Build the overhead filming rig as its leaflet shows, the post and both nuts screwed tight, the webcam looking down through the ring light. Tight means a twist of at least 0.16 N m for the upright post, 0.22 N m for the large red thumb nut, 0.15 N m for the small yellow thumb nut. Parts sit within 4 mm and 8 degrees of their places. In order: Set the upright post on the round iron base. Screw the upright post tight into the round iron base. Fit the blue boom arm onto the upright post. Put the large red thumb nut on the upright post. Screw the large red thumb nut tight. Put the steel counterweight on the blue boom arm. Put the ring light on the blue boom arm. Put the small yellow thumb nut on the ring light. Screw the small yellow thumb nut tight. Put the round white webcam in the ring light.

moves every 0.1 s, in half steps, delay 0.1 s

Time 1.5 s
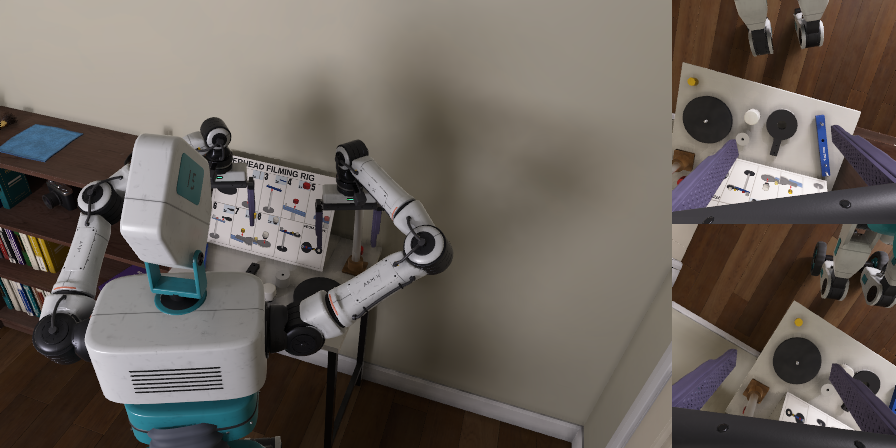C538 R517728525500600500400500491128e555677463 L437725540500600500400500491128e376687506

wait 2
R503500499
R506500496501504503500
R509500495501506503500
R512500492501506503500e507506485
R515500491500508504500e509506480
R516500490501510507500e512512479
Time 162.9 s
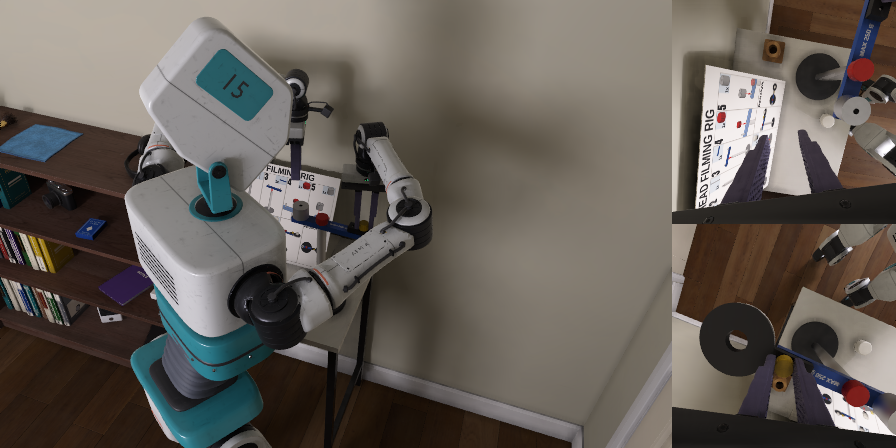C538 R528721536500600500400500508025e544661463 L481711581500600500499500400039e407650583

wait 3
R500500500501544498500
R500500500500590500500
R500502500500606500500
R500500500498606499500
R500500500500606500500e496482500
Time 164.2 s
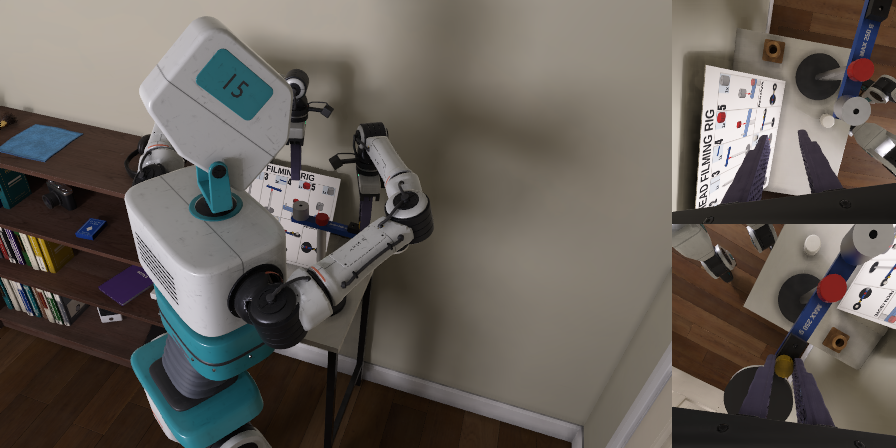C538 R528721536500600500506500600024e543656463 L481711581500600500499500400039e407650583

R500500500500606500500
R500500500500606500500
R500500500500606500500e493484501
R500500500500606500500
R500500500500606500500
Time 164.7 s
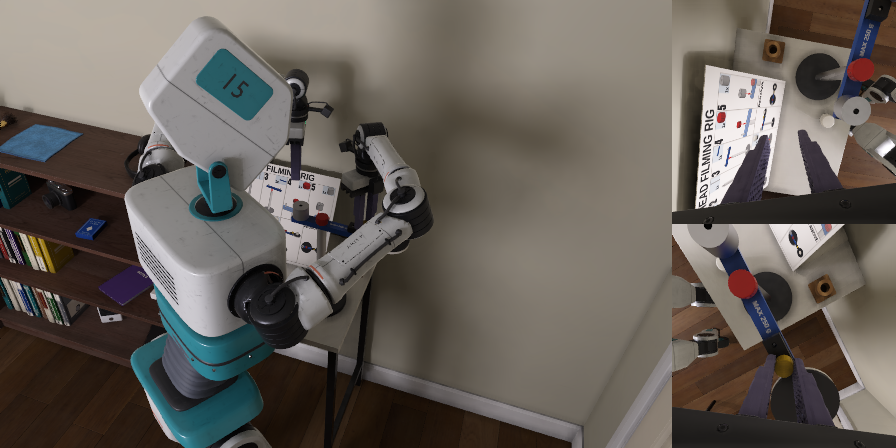C538 R528722536500600500588500547024e541653462 L481711581500600500499500400039e407650583

R500500500500606500500
R500500500500606500500e489478500
R500500500500606500500
R500500500500608500500
R500500500500608500500
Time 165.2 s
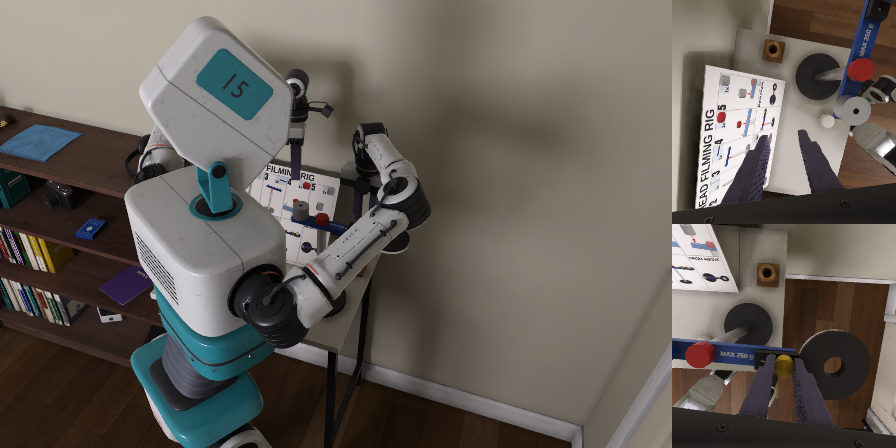C538 R528722536500600500587500450024e539648462 L481711581500600500499500400039e407650583

R500500500500606500500
R500500500500606500500
R500500500500606500500
R500500500500606500500e484478502
R500500500500606500500
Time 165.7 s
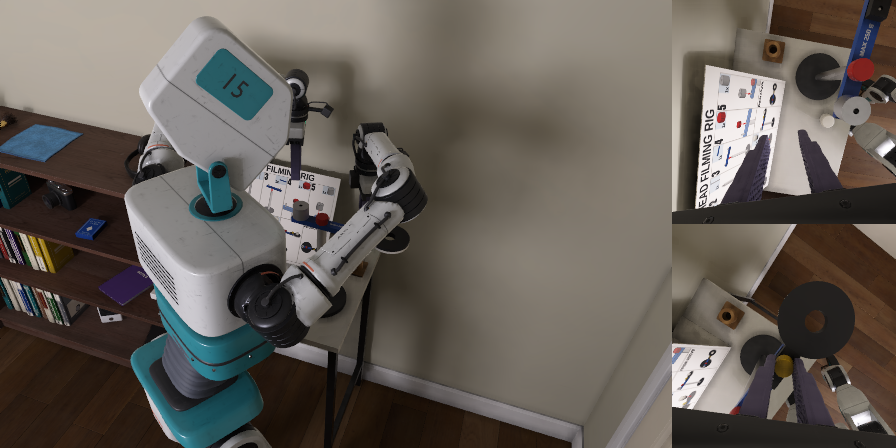C538 R528722536500600500513500401024e536643463 L481711581500600500499500400039e407650583

R500500500500606500500
R500500500500606500500
R500500500500598500510
R500500500500560500500
R500500500500522500500
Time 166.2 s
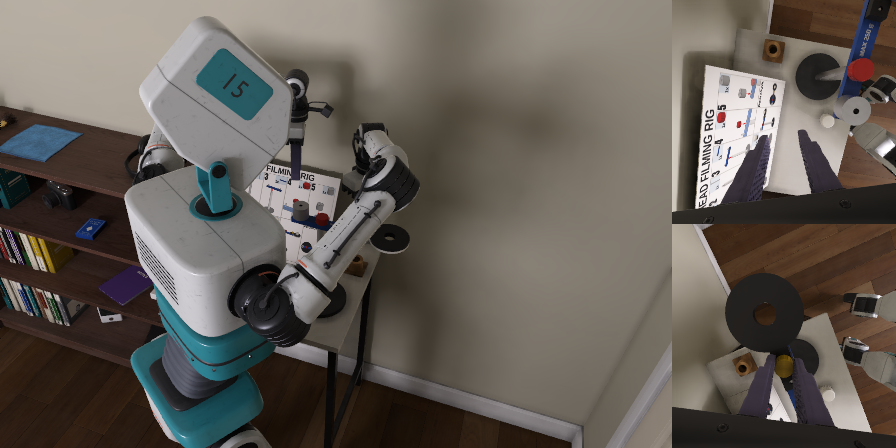C538 R528722536500600500423500436024e532638463 L481711581500600500499500400039e407650583

hold
hold
hold
R500500500500454500500
R500500500500410500500
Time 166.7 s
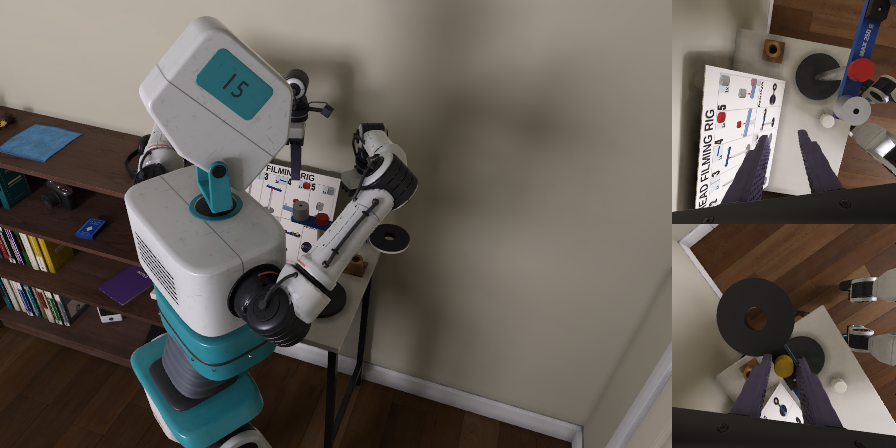C538 R528722536500600500415500447034e531637463 L481711581500600500499500400039e407650583

R500502500500398500500
R500500500500398500500
R500500500500396500500
R500500500500396500500e512514499
R501502498500398500500
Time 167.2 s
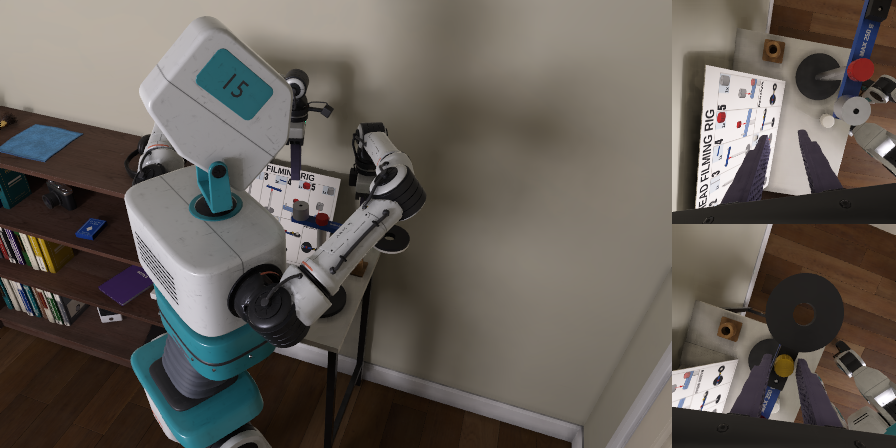C538 R528722536500600500497500400034e536643463 L481711581500600500499500400039e407650583

R500500500500398500500
R500500500500396500500
R502500501502396501500
R500500500500396500500
R500500500500396500500
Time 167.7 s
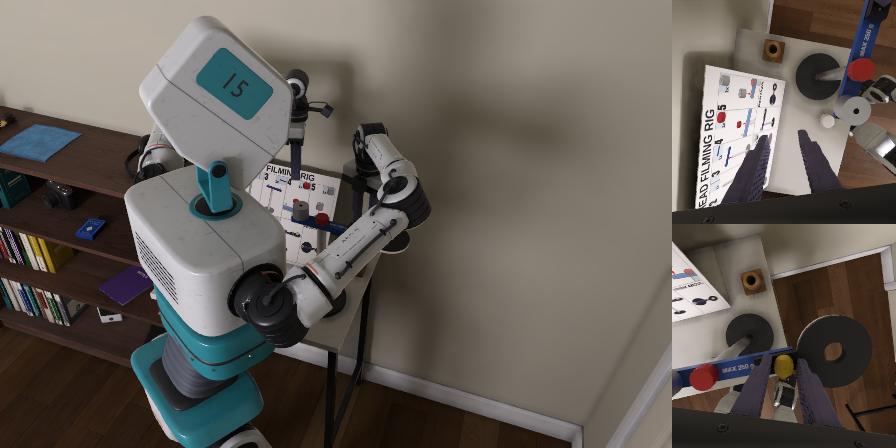C538 R528722536500600500576500435034e539648462 L481711581500600500499500400039e407650583

R500500500500398500500
R500500500500398500500e504510500
R500500500500396500500
R500500500500396500500
R500502500500396500500
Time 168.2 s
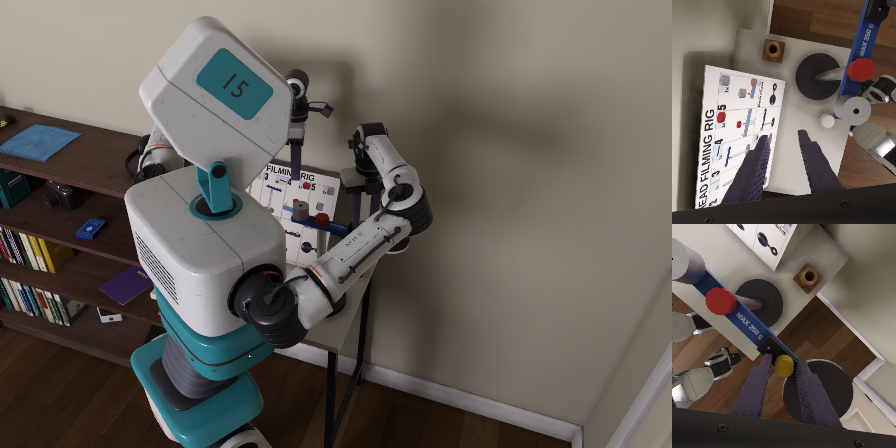C538 R528722536500600500593500537034e541652462 L481711581500600500499500400039e407650583

R500502500500396500500
R500500500500398500500
R500500500500398500500
R500500500500396500500
R500500500498396499500e499506502
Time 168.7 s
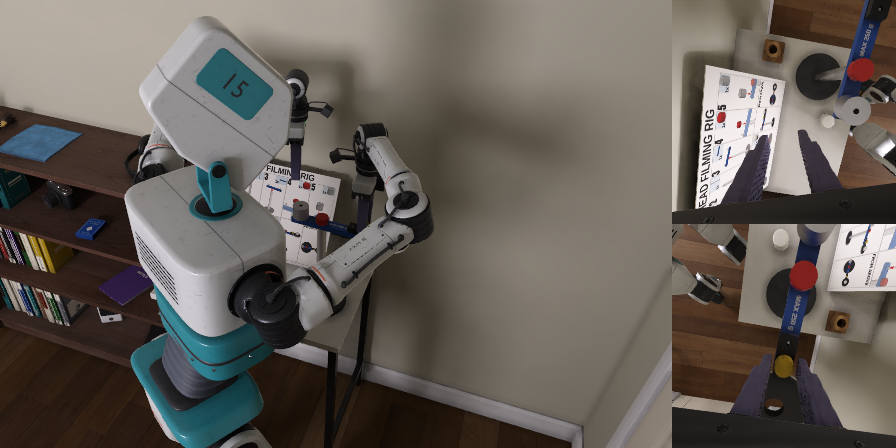C538 R528722536500600500520500598034e543656462 L481711581500600500499500400039e407650583

R500500500498396499500
R500500500500396500500
R500500500500398500500
R500500500500404500500
R497500501500440500500
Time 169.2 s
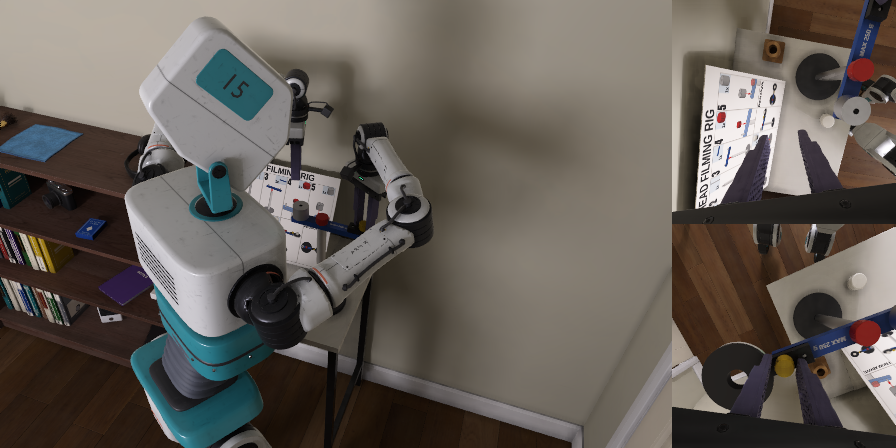C538 R528722536500600500429500571034e544659463 L481711581500600500499500400039e407650583

R500500500
hold
R500500500500500500466
R500500500
hold
hold
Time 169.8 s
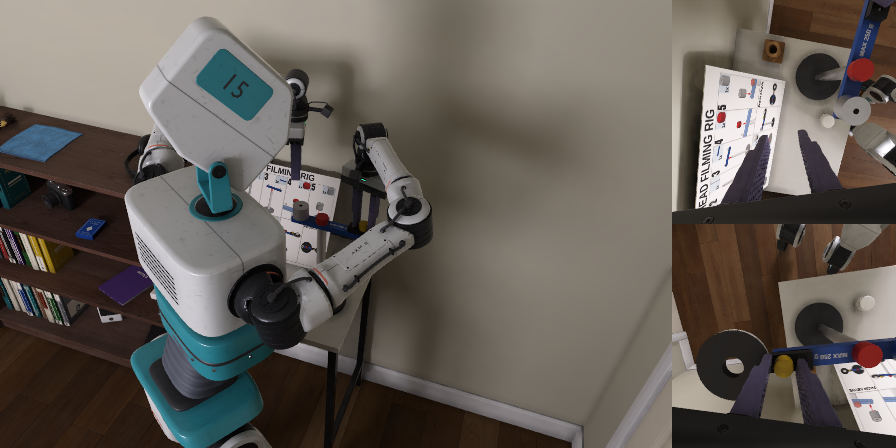C538 R528722536500600500418500557031e544660463 L481711581500600500499500400039e407650583

hold
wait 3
R500500500500544500500
R500500500500588500500
R500500500500600500500e496484500
R500500500500600500500
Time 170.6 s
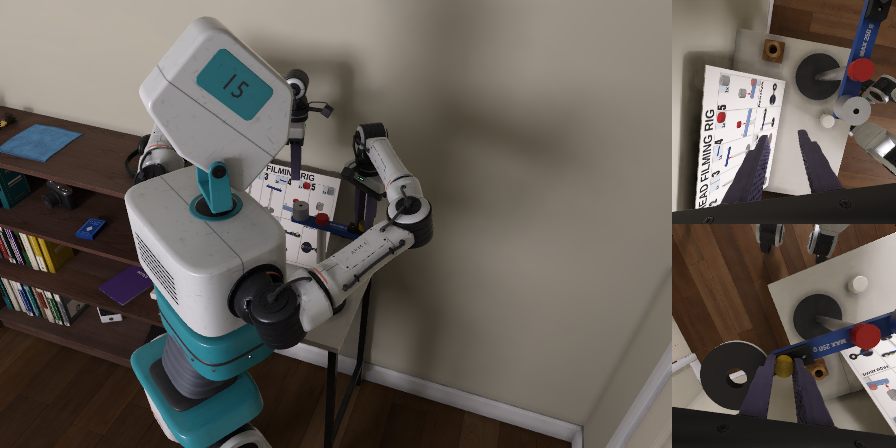C538 R528722536500600500434500575024e544659463 L481711581500600500499500400039e407650583

R500500500500602500500
R500500500500602500500
R500500500500602500500
R500500500500602500500
R500500500500602500500
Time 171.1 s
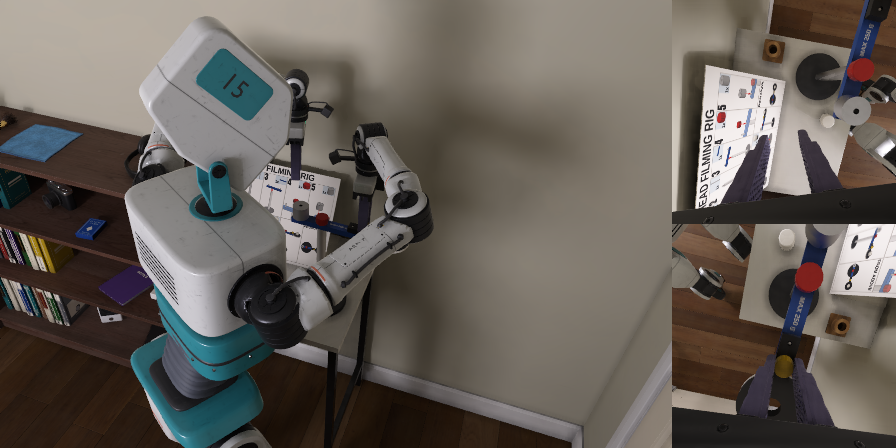C538 R528722536500600500524500597024e542656463 L481711581500600500499500400039e407650583

R500500500500602500500e494482499
R500500500500602500500
R500500500500602500500
R500500500500602500500
R500500500500602500500
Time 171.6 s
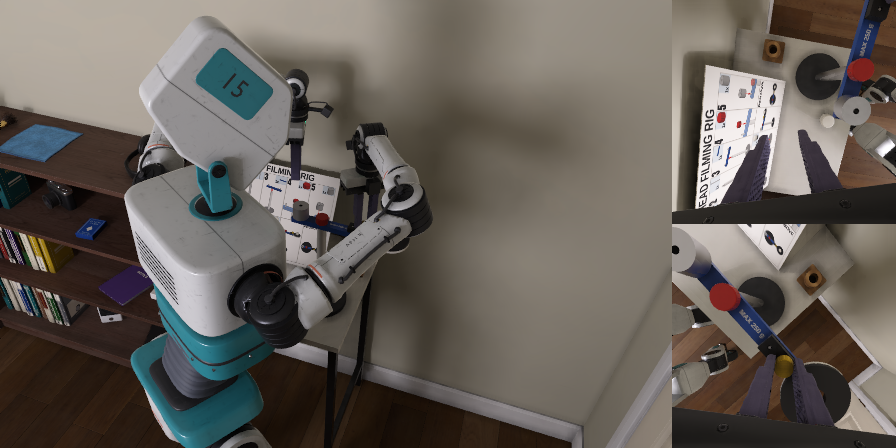C538 R528722536500600500597500525024e541652463 L481711581500600500499500400039e407650583

R500500500500602500500
R500500500500602500500e490480498
R500500500500602500500
R500500500500602500500
R500500500500602500500
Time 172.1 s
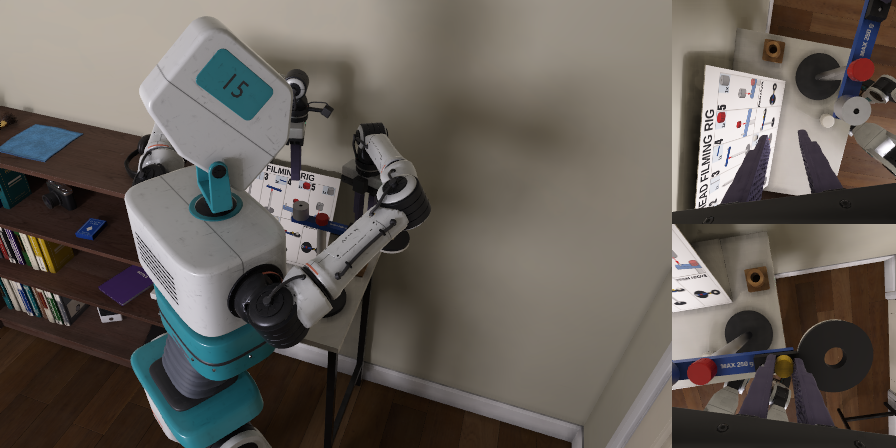C538 R528722536500600500575500434024e539647463 L481711581500600500499500400039e407650583

R500500500500600500500
R500500500500592500500
R500500500500582500500
R500500500500570500500
R500500500500558500500
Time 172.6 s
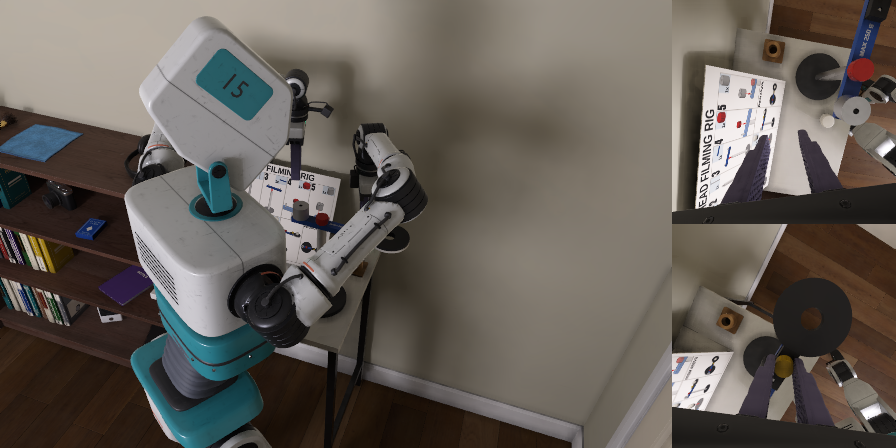C538 R528722536500600500496500400024e537644463 L481711581500600500499500400039e407650583

R500500500500544500500
R500500500500532500500
R500500500500520500500
hold
hold
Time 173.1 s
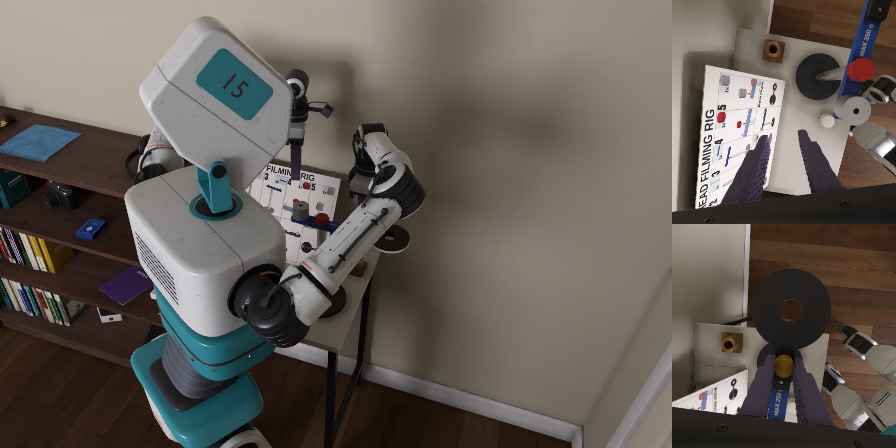C538 R528722536500600500461500408024e535642463 L481711581500600500499500400039e407650583

R500500500500502500515
Re495494502
hold
hold
hold
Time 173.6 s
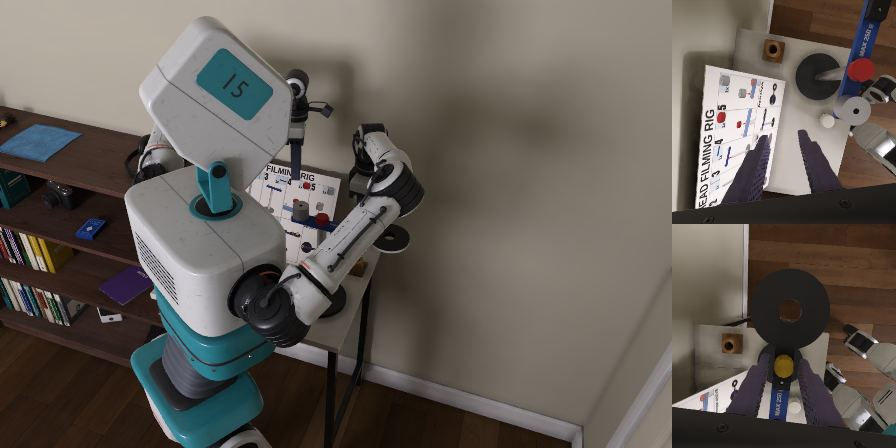C538 R528722536500600500460500408039e535641463 L481711581500600500499500400039e407650583

hold
R500478500 L490520489500506500530
R501458498 L477542474500514500500
R500452489500498500500 L463562459500522500500
R501456474500494500500 L458574448500526500500e464526506
R502458448500490500500 L456580443500528500500e465526504
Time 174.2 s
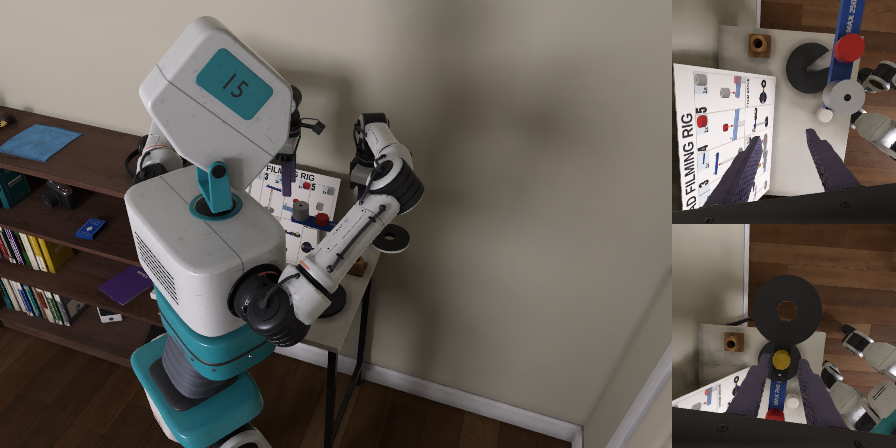C538 R528713535500600500461500408039e534638461 L475722574500600500487500401069e402654584

R502464422498484499500 L459582440498528499500e474528504
R502478404498480499500 L464584440498524499500
R500494397499478502500 L470584440500522500500
R500506393499476502500 L477586439499518502500
R501512391497476501500 L484590442500516500500
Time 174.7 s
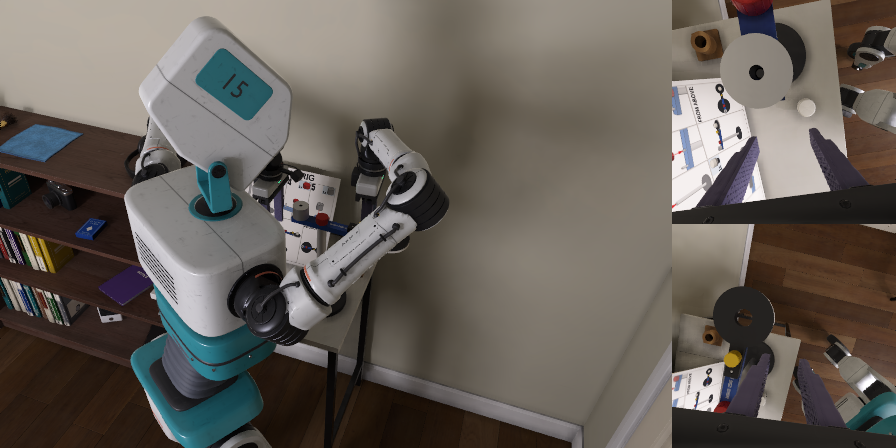C538 R528707514500600501475501403039e541630440 L466743559500600500465500406069e397662585

R501514391497476501500 L487596450498512499500e538528508
R503514396498478499500 L488598457498510499500
R501512415497482501500 L492600468500508500500
R501508439497486501500 L495600478
R501504470497492501500 L499584488498502499500e518558504
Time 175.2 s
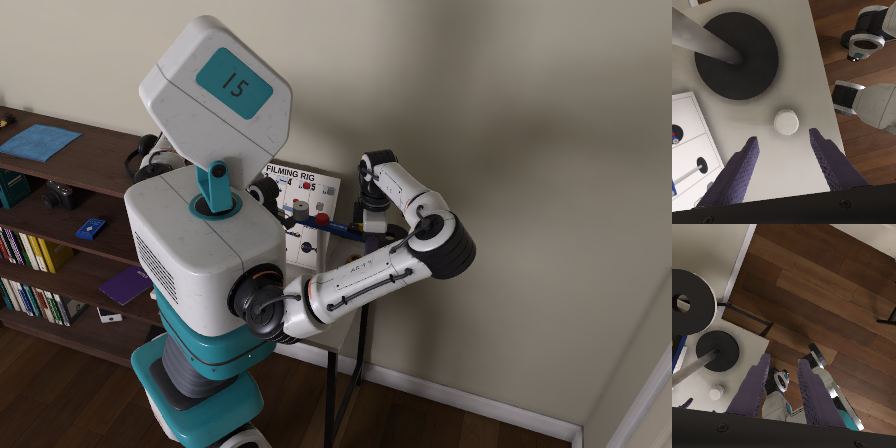C538 R529710486500600501496501400039e547632414 L462769546499600500455500411069e408671588

R500502491e496500494 L500558496e504548500
L500528500
R500500500 L500508500501500498500
hold
hold
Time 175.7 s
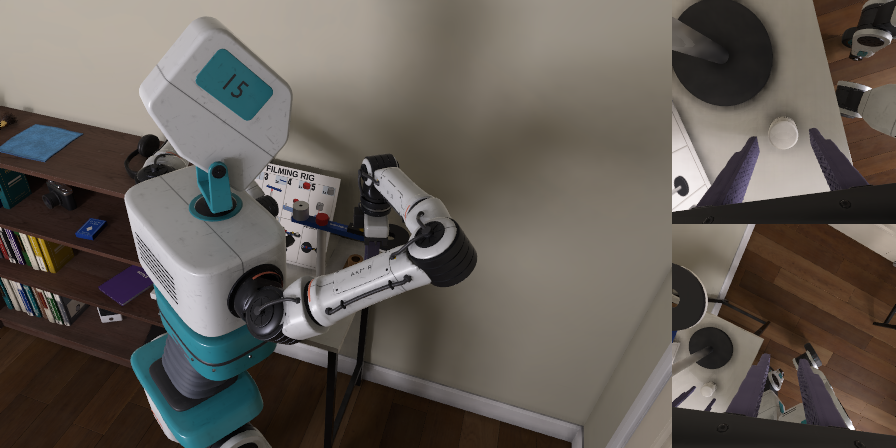C538 R529711482500600500500500400039e547633410 L462783544500600500454500411069e412681588

L501516503
L501534503
L501540503
L500536500
L500530500
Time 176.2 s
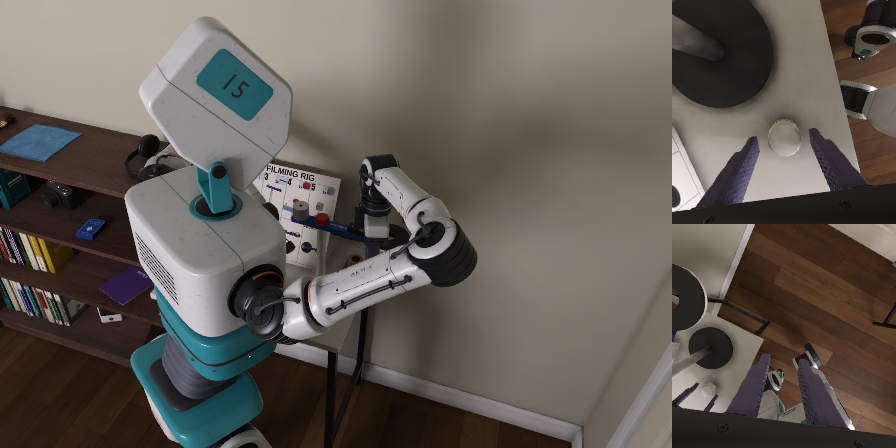C538 R529711482500600500499500400039e547633410 L462790545500600500454500411069e413684588

L500524500
L500514500
L500504500
hold
L500500500500500500460
L500500500500500500460
L500500500500500500460
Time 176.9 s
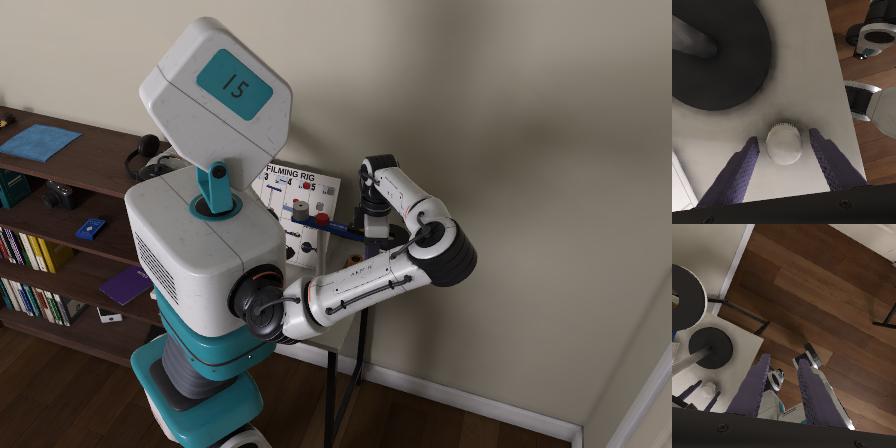C538 R529711482500600500499500400039e547633410 L462794545500600500454500411069e415687587

hold
L500500500500500500460
L500500500500500500490
L500500500500500500490
L500500500500500500490
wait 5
L500476500
L499448502
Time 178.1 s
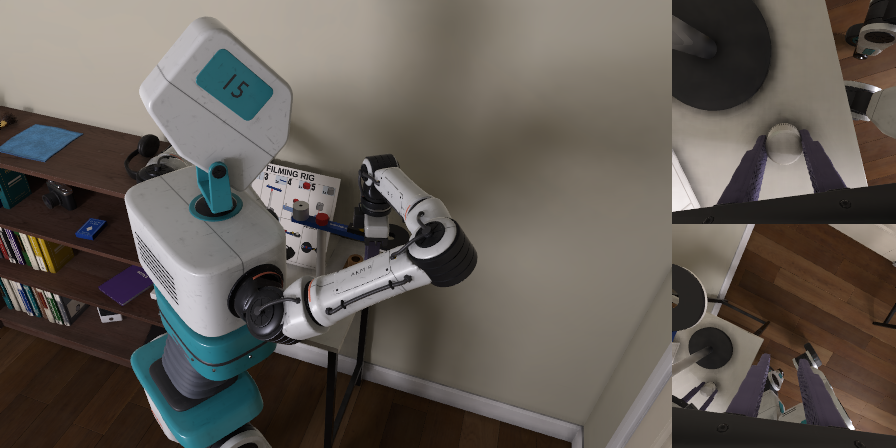C538 R529711482500600500499500400039e547633410 L462794545500600500454500411044e415687587

L500422504
L499406508
L498398510499498502500
L499394513
L501392513
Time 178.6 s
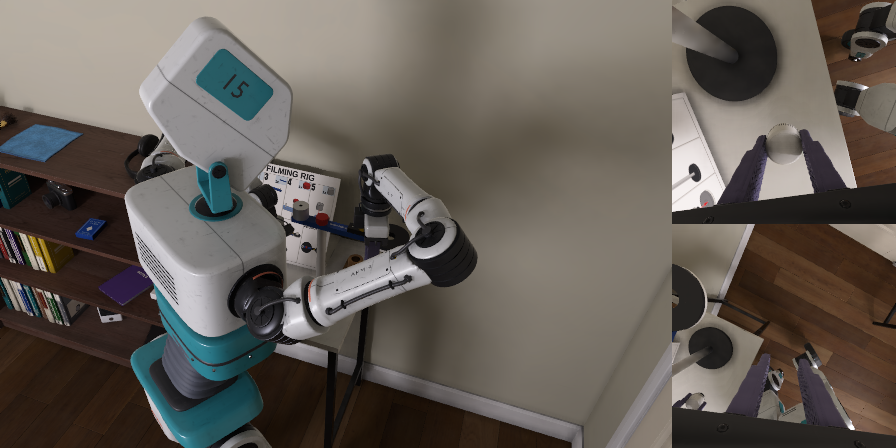C538 R529711482500600500499500400039e547633410 L462773547500600500455500411044e406677588

L501392512500498500500e473452492
L503392512
L506392511501498503500
L508392510501496503500
L514392508
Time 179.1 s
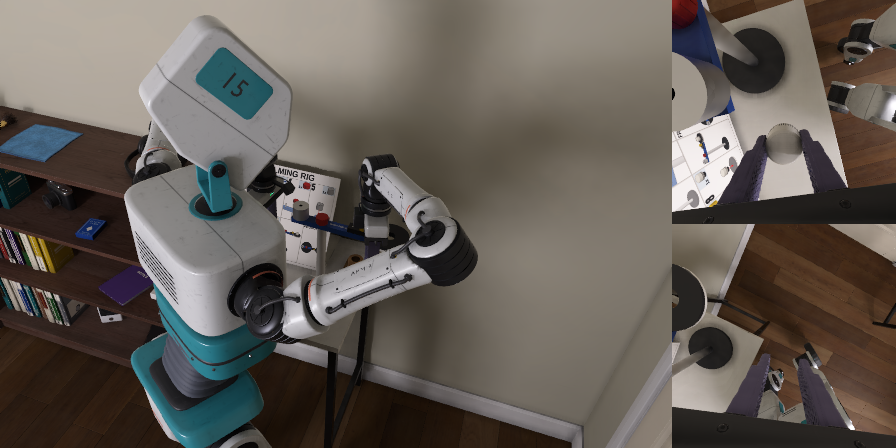C538 R529711482500600500499500400039e547633410 L463742550500600500456500410044e397665586

L520394505499496502500e513454491
L527396499499496502500e522450490
L538404493500496500500e538452489
L549418485500496500500e552450486
L562436475500494500500
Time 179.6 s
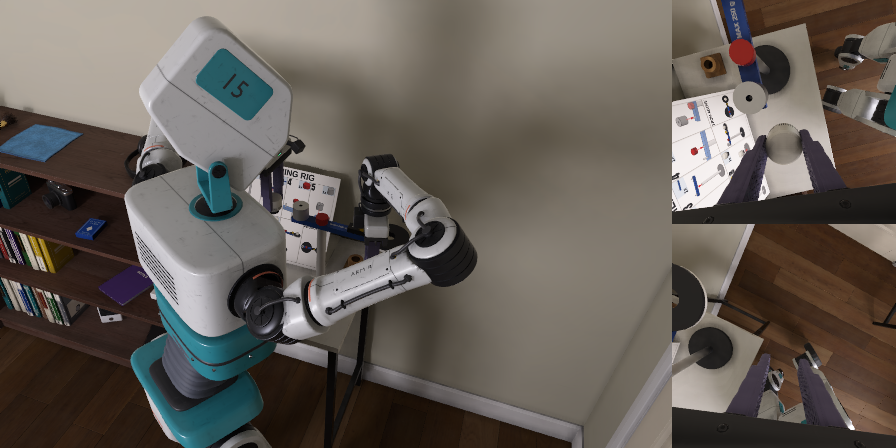C538 R529711482500600500499500400039e547633410 L469714550500600500459500409044e402652583

L572452467500494500500
L584470459500494500500
L593482454501494498500
L598486459501494498500e592474461
L603486465499494497500e590480455
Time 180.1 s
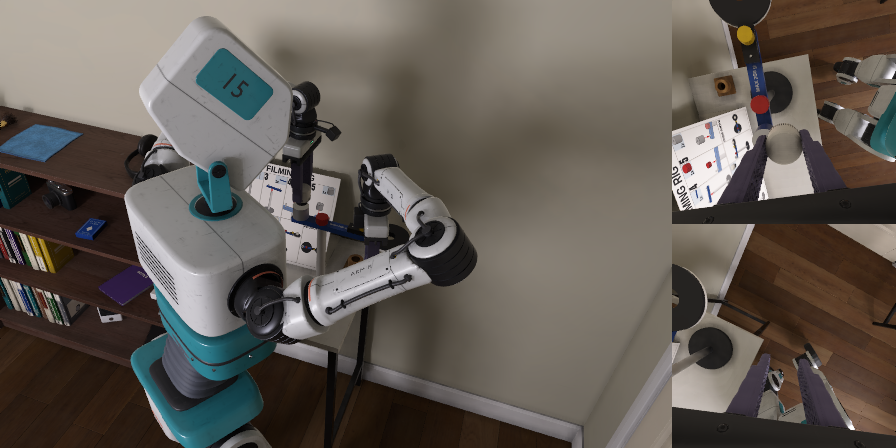C538 R529711482500600500499500400039e547633410 L490701541499600500464500407044e425642577

L606492475
L607504482501498498500
L607516487502498496500
L609526488502498496500
L606534489
